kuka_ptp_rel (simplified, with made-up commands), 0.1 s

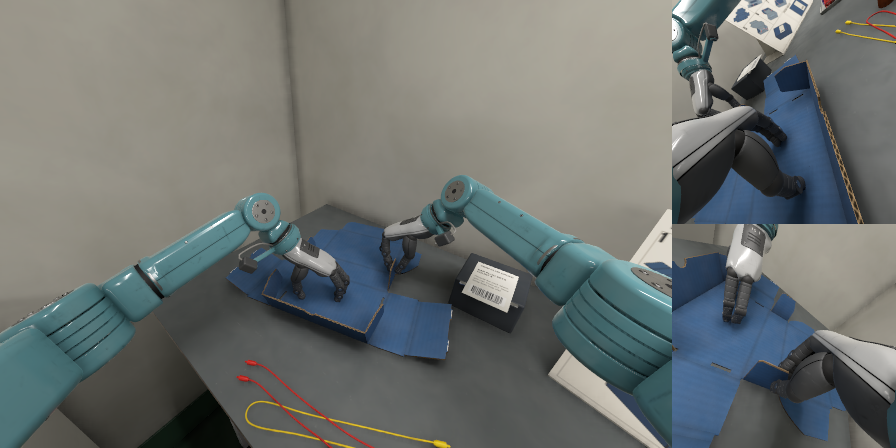R joints 99 4 -76 25 103 -65 -42, 708 -57 841, -9 5 -100, 52 85 0, 3, tips 15 37 124, 21 53 126, 4 57 125. L joints 82 25 -58 69 90 -75 -50, 620 103 817, 2 -1 -100, -12 99 -1, 61, tips 13 -10 123, 19 -86 125, 4 -85 125. Torso joints 169. Base. Head 8 31. Camera 217 11 1244, 85 12 -52, 13 -99 0

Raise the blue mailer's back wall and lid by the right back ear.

R: GRIP(0.0)
R: SET_thumb({thumb_x 1.0, thumb_y 5.7, thumb_z -2.2})
R: SET_index({index_x 0.0, index_y -3.4, index_z -0.9})
R: SET_middle({middle_x 1.0, middle_y -2.0, middle_z -0.2})
L: GRIP(61.0)
